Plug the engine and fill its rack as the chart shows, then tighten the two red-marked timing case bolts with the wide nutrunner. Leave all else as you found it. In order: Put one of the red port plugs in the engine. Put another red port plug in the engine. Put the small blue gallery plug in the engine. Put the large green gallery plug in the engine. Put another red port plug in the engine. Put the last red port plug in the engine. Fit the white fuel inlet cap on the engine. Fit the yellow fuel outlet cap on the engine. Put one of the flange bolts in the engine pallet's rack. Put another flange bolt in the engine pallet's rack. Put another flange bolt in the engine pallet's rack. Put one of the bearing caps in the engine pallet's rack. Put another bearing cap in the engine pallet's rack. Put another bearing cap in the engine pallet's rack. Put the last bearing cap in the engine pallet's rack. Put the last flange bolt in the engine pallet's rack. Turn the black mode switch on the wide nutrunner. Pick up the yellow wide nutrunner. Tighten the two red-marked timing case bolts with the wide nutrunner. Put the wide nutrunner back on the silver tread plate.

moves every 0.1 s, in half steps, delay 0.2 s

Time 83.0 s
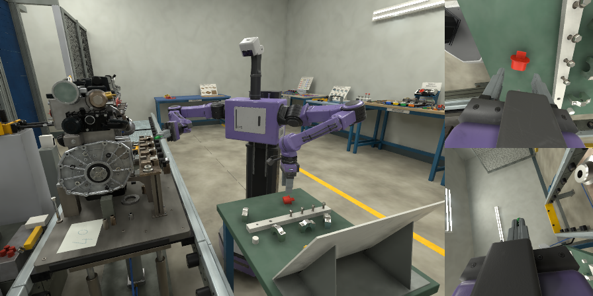C517 R422567514456501410511599496003e423559646 L573627493500600500500500400060e649543514

R400522653494544494500
R405526657494544494500
R411530660494542494500
R414534661493542497500
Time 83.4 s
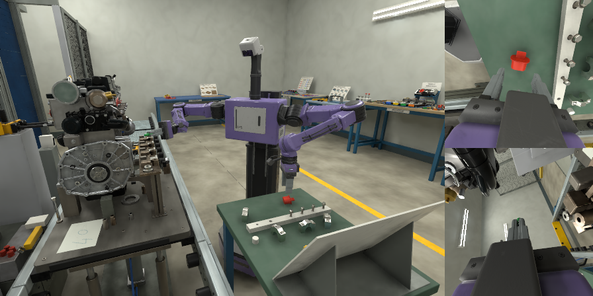C517 R405569537437500422512599490003e430556664 L573627493500600500500500400060e649543514

R414536661493542497500e563474579
R413540659492542495500
R411542655494542494500
R408544650494542494500
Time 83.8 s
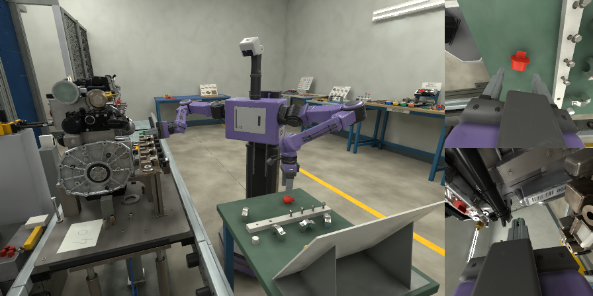C517 R392575562421499438511598484003e440552678 L573627493500600500500500400060e649543514

R410544638495538496500
R417542619495534496500
R434532593496526498500e514490512
R453524565496520498500
